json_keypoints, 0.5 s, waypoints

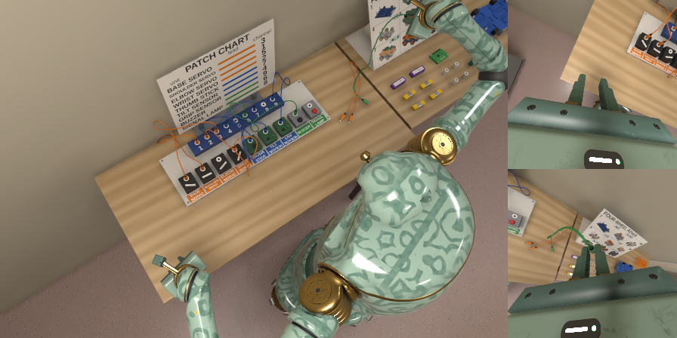R 322 -549 462, 47 -44 -77, 23 -78 58, 11. L 415 397 249, 50 -5 -87, -10 -100 0, 26. Base. Camera 161 393 1412, 21 -28 -93, -78 -62 1
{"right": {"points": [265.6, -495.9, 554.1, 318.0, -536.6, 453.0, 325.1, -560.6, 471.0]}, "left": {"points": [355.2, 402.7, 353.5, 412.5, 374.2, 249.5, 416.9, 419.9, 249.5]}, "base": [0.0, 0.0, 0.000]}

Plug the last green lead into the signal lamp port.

{"right": {"points": [259.1, -489.8, 624.3, 337.8, -546.9, 553.2, 337.8, -561.0, 567.4]}, "left": {"points": [355.4, 402.8, 353.6, 412.7, 374.3, 249.6, 417.1, 420.0, 249.6]}}
